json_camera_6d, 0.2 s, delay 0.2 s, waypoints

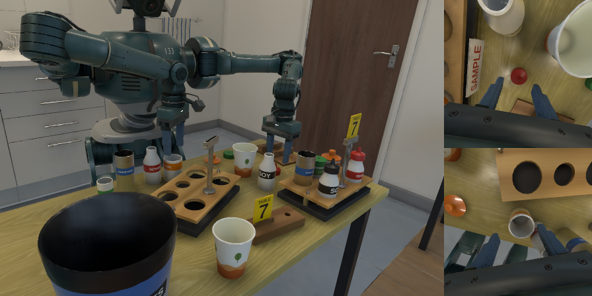R -138 -5 885, -5 93 36, -30 33 -89, 70. L 174 25 965, -5 93 37, -69 -30 66, 52. Base. Camera 1155, 5 -93 -37
{"right": {"position": [-0.138, -0.005, 0.885], "rotation": [0.951, 0.156, -0.267, -0.305, 0.334, -0.892], "gripper": 0.070}, "left": {"position": [0.174, 0.025, 0.965], "rotation": [-0.722, 0.222, -0.656, -0.691, -0.296, 0.660], "gripper": 0.052}, "base": [0.000, 0.000, 0.000]}

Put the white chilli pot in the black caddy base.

{"right": {"position": [-0.140, -0.001, 0.880], "rotation": [0.983, 0.110, -0.149, -0.179, 0.351, -0.919], "gripper": 0.070}, "left": {"position": [0.173, 0.025, 0.965], "rotation": [-0.722, 0.222, -0.656, -0.691, -0.297, 0.660], "gripper": 0.052}, "base": [-0.001, 0.000, 0.000]}
